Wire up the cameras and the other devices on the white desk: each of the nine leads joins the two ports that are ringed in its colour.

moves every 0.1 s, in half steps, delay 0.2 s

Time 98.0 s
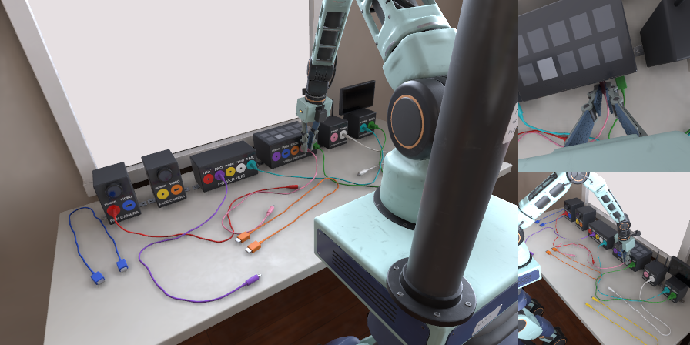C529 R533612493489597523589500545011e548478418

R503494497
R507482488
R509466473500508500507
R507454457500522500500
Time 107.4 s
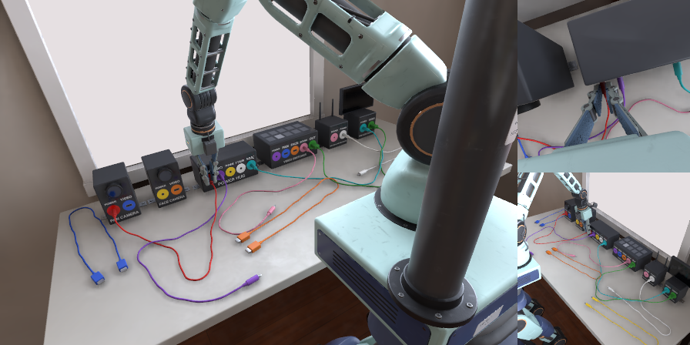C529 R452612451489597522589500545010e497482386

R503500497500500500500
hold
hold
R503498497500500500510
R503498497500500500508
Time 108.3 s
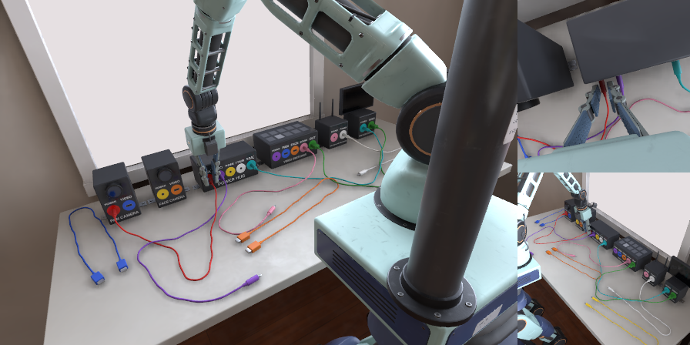C529 R452611451488597523589500545019e498481386

R519468476500506500507
R539458460500516500500
R562462446500532500500
R589482440500552500500
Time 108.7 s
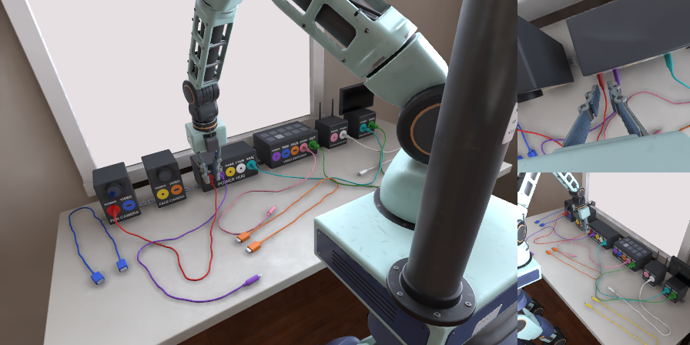C529 R455606447489597523591500542024e499477383

R604498440498564499500
R608502442499568497500
R604508444501566498500
R594518449501560498500e488502447
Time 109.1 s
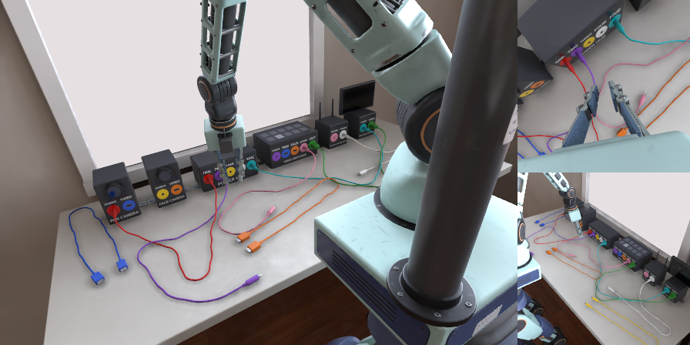C529 R475603434498597525600501503026e503468369

R573528462499548497500
R554534471499534497500
R534532482501520498500
R512524492500508500500
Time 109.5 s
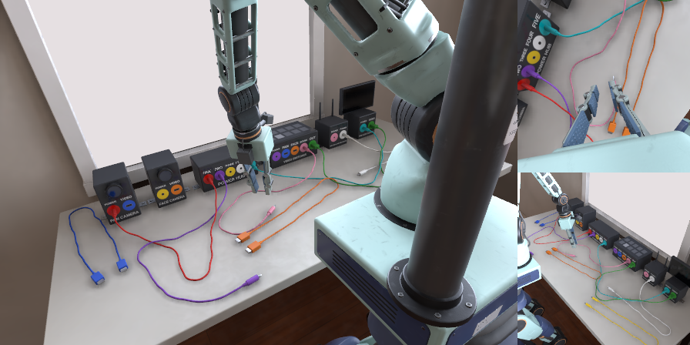C529 R493607424509597524593501463026e502467358

R503516499498502499500
R499508502
hold
R500500500500500500500
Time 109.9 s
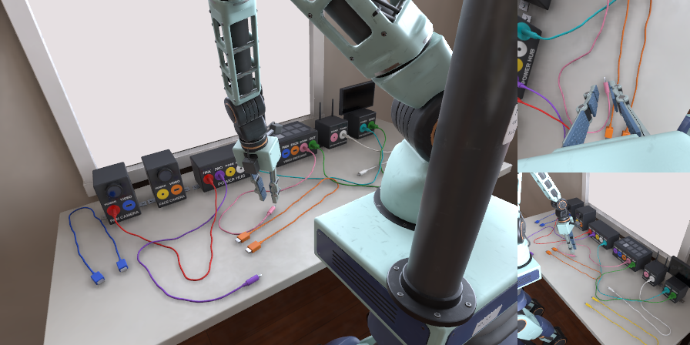C529 R496612422511597524590500457026e499470360

hold
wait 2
R498510495500506500495
R498520490498512499500
R497534492498512499500
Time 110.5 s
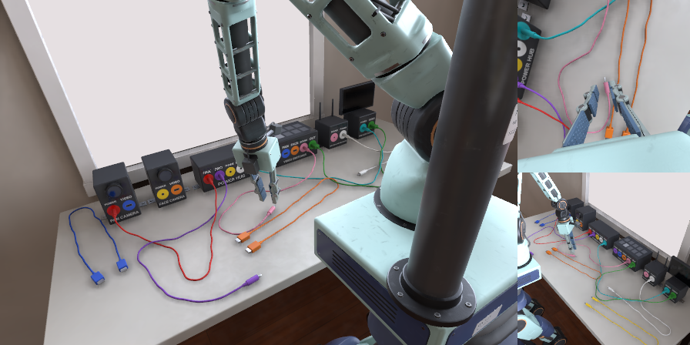C529 R496612422511597523590500457026e499470360

R498540495500508500500
R499534497500504500500
R498520499
R500510500
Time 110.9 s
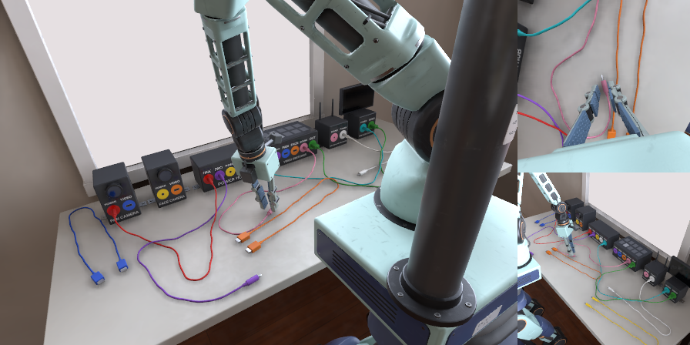C529 R496619420513597522587499450021e494475361

R502504501
R502504501500500500479
hold
hold
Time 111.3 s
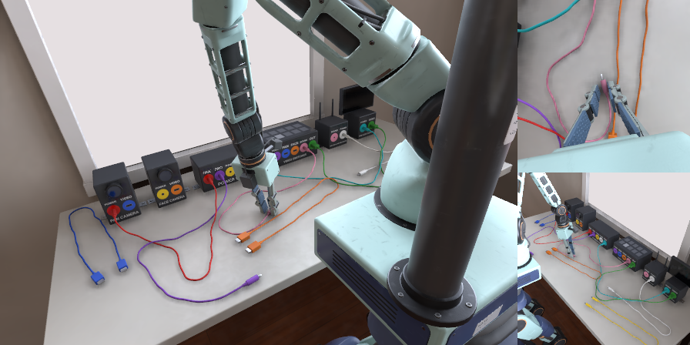C529 R496621420513597522587500450020e492477363

hold
hold
hold
hold
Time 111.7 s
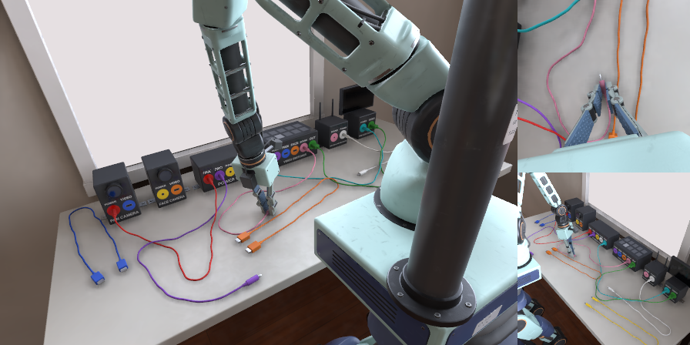C529 R495621420513597522587500450011e492477363

hold
R501486498
R504466500
R512438512500496500500
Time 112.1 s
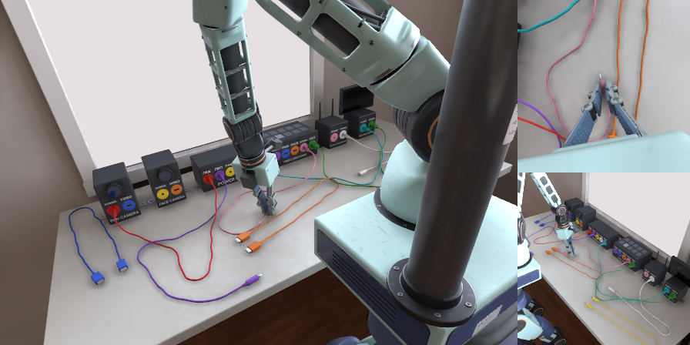C529 R496621420513597522587500450010e492477363

R527418524500490500500
R550418545500484500500
R570430565501476498500
R585456580501470498500
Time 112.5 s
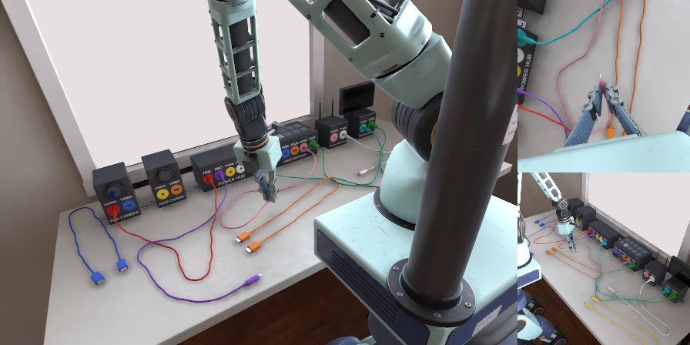C529 R499609423512597522588500453010e500468359

R590482584501468498500
R593496588500468500500e562488583
R592498585500468500500e556498578
R589500582501468498500
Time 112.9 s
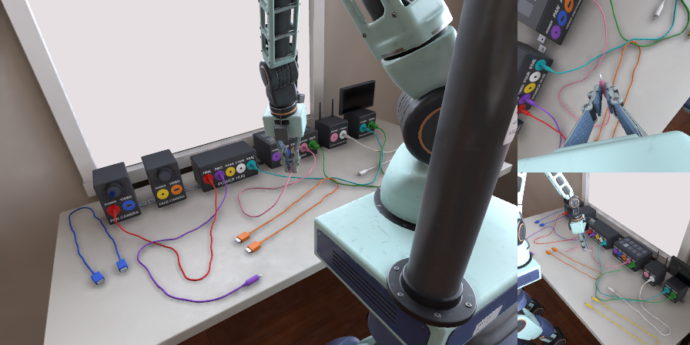C529 R516599439507597524596500473010e518459372

R584500577501470498500
R581500580500470500500
R582502587500468500500
R584504594502466501500
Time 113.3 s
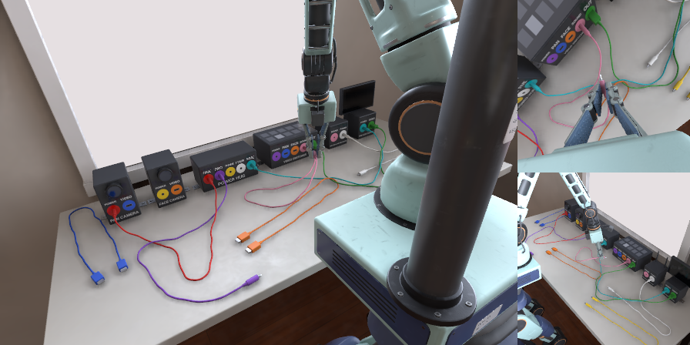C529 R535599457501597525600499496010e532459389

R580504597502466501500
R581504600502466501500
R579508599500466500500e562548563
R564520588503472499500
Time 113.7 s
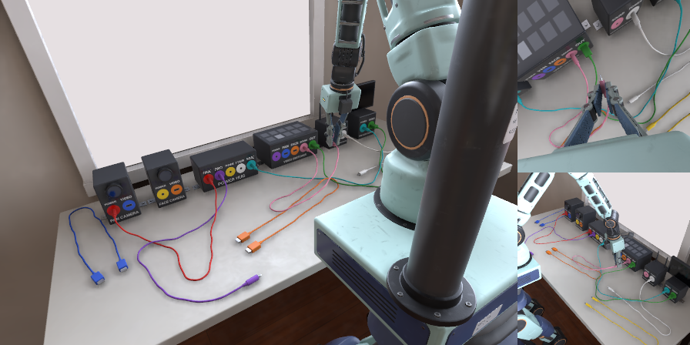C529 R553599477495597524598500522010e550464404

R547534574503478499500
R521546553503486499500
R501552533
R490536519
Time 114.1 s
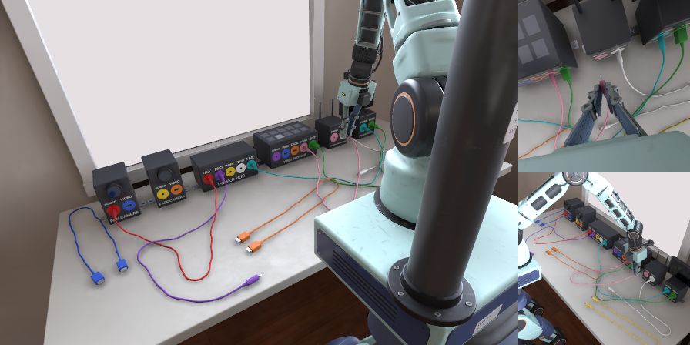C529 R567604497489597522590500543010e562477418

R489514515
R492502509
R496502505
hold
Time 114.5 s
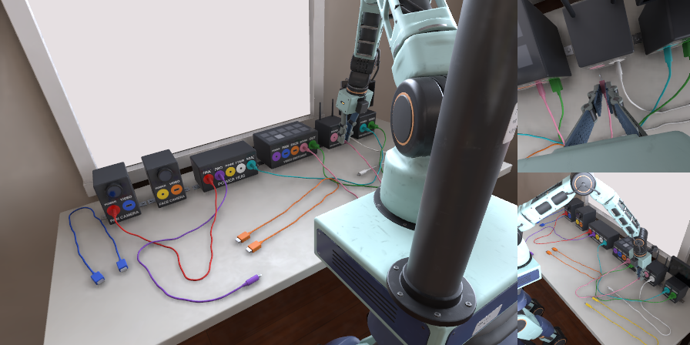C529 R567611502489597523589500545010e563484423

hold
R496498505
R492498509
R491500511499500502500
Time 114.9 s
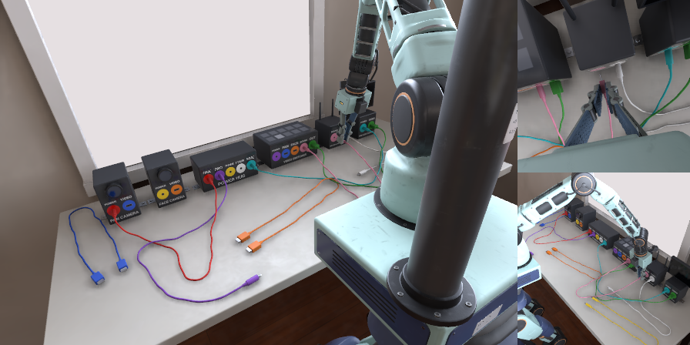C529 R566612503489597523589500545010e562484424

R494502508
R496500509502500501500
R493498512
R491496516502500501500
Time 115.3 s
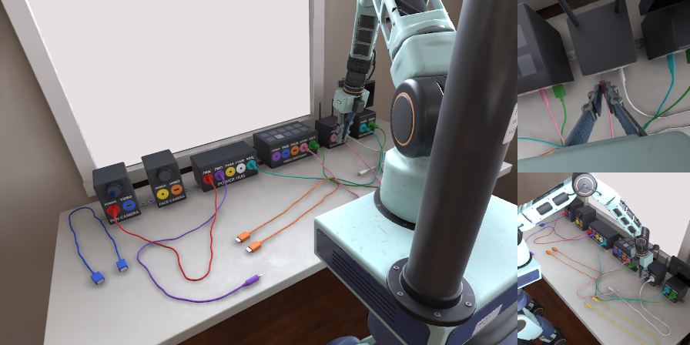C529 R565612505488597523589501545010e562485425

R489496521504500502500
R486494527506500502500
R486494529
R486494529
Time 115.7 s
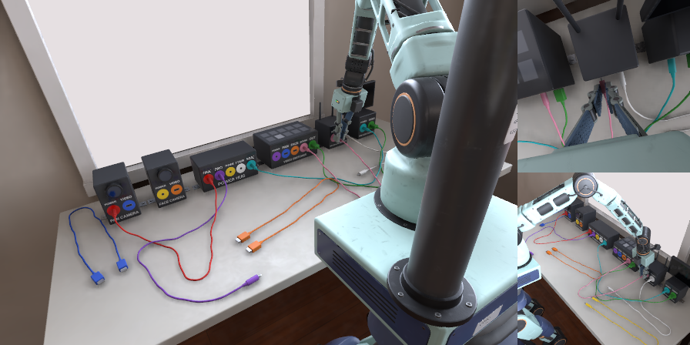C529 R564612507488597523589501545010e561487426

hold
R493496512
R498496506504502500500
R499498502
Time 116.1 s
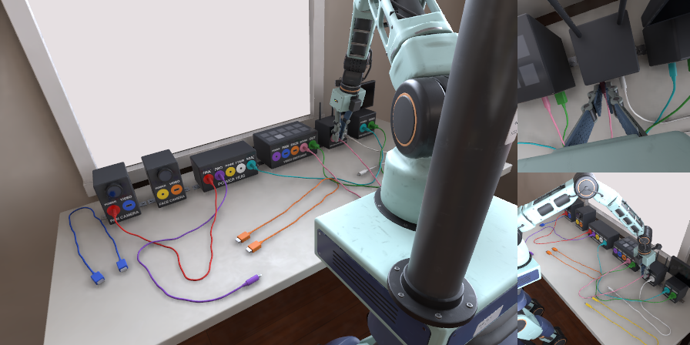C529 R563612509488597522589501545010e560488426

R501498498500500500500
hold
hold
R501498498500500500510
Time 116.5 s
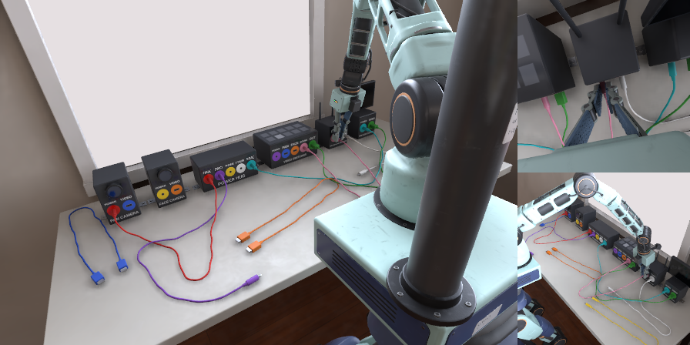C529 R563612508488597523590500545010e560487426

R501498498500500500509
hold
hold
R501500498
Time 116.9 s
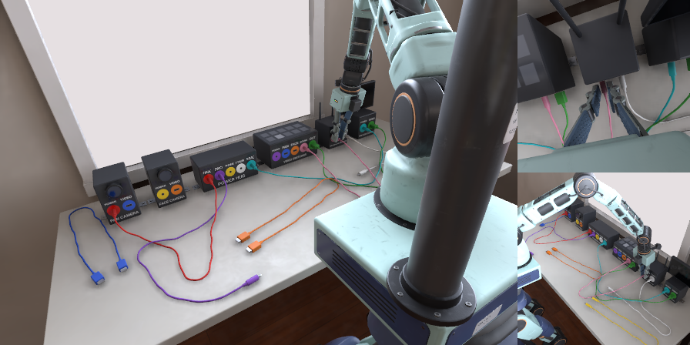C529 R563611508488597523590500545020e560487426

R503490493
R507476483500498500506
R514462467500490500500
R520454452500478500500
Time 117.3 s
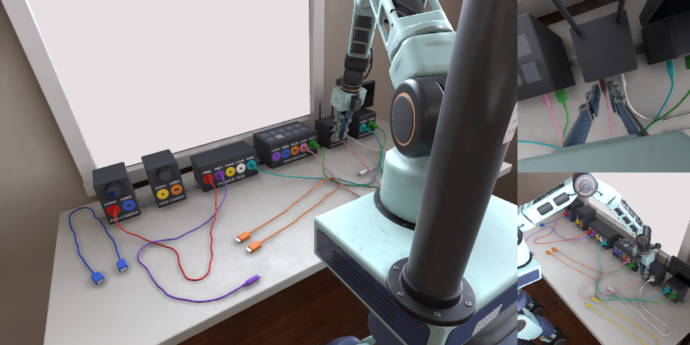C529 R564610507488597523589500545019e561486425

R517468444500460500500
R513490445500444500500
R510502446497436501500
R510502446497434501500
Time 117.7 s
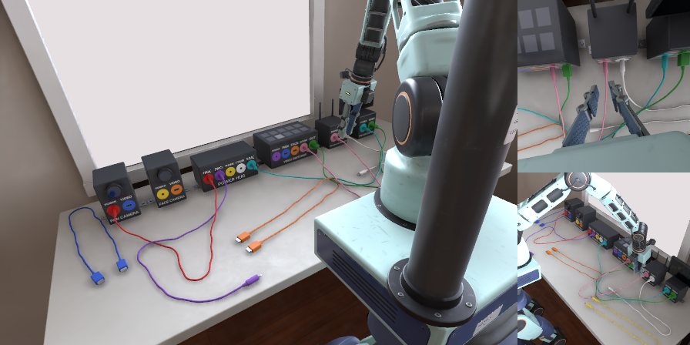C529 R567602496484597520577499564025e566477418

R508502445500434500500
R508502445500434500500e529496488
R510500446498434499500
R510500446498434499500
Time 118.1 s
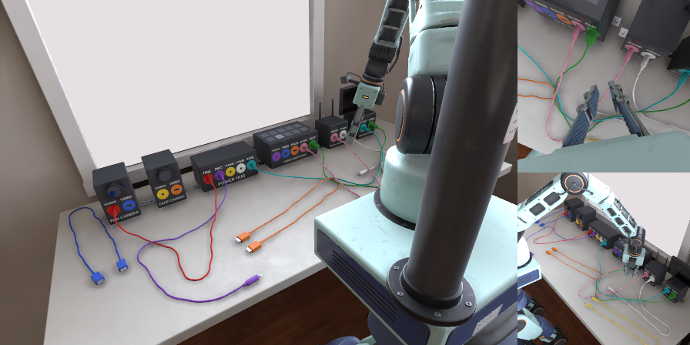C529 R569603484476597510537499593025e577475414

R510506446500434500500
R509512447499438502500
R510518452497444501500
R509522458498450499500
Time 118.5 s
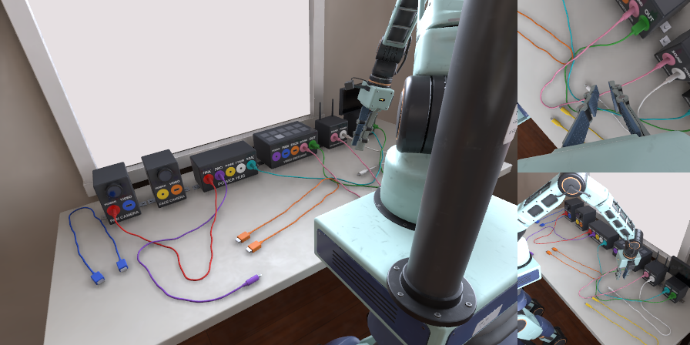C529 R571604472474597498487499599025e582474412

R505526467500462500500
R503528477500474500500
R501524487498484499500
R502516496
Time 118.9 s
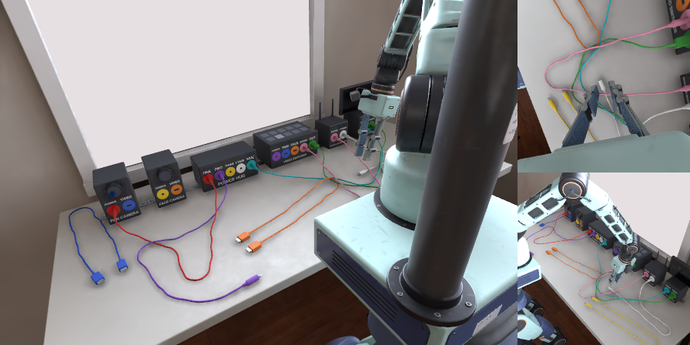C529 R573609464477597489455499589025e586476412

R500508500
R500504500
hold
hold
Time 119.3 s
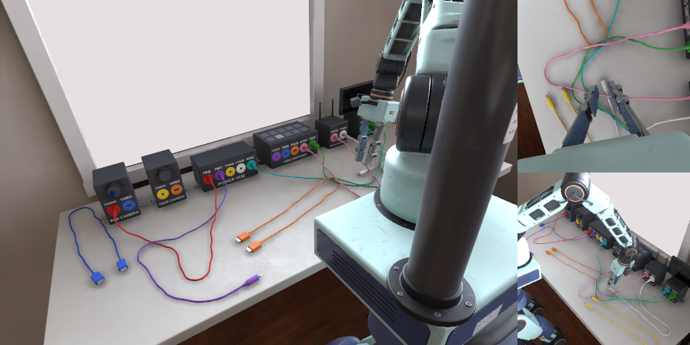C529 R573612463477597487450500587025e587478414

hold
R496510498502498501492
R493522495502494501500
R493534495499494502500
R494540498499496502500
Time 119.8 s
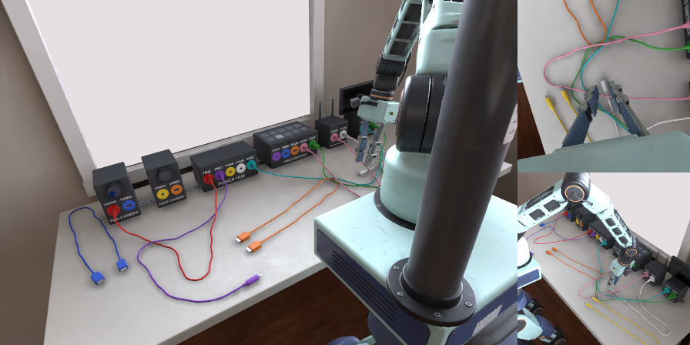C529 R573613463477597487450500587022e587479414

R496534498500498500500
R498520499
R506506502
R509502504
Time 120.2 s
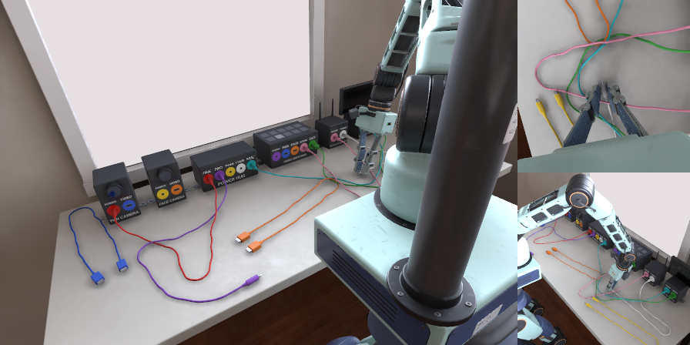C529 R571620462477596486447500585017e588484417

R508502506
R507500505
R505502504
R504500502
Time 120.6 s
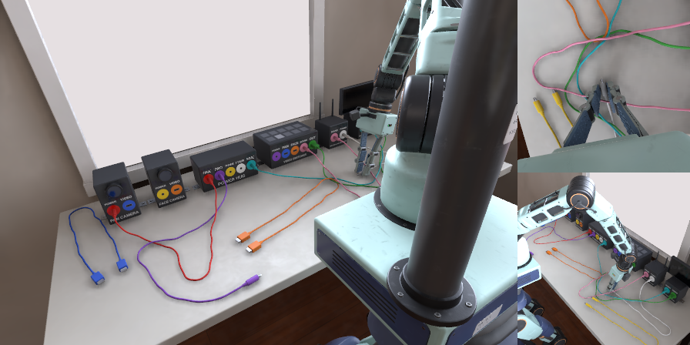C529 R572621462477596486447500585017e588485418

hold
hold
hold
R499502502500498500500
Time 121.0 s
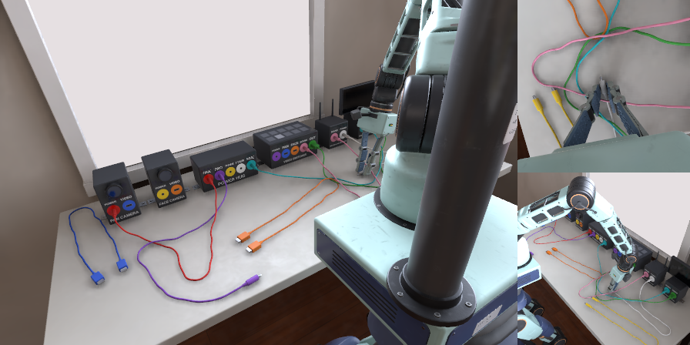C529 R573621463477596486447500585017e589485418

R498504504500496500483
hold
R498504504
hold
